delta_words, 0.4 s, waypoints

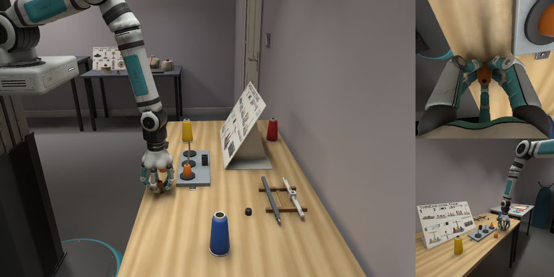R -178 568 926, 0 100 0, 44 0 -90, 27, tips 0 -22 147, 21 -7 145, 13 17 146, -12 17 146, -21 -7 146. Base. Camera 589, -1 39 92, 100 2 0

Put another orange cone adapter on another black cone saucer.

R right 2 up 38 away 5 cw 1 close 15t500508496i491503496m492492495r507491495l509502495 B499500500
